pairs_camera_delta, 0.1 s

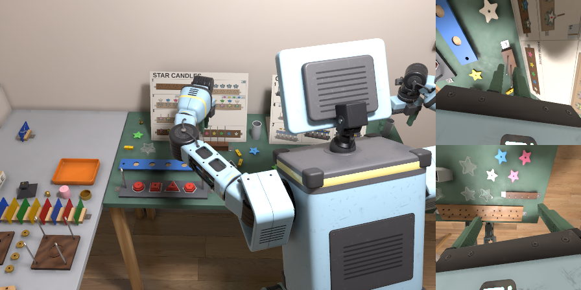R 655 -75 1424, -1 73 68, 97 -16 18, 110. L -59 -74 1602, -1 73 69, 51 -58 63, 19. Base. Camera 1164, 1 -73 -68

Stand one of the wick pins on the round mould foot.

R: position x=+0 y=+0 z=+0 | L: position x=+0 y=+0 z=+0 grip=-19 | base forward=+0 left=+0 turn_left=+0.0
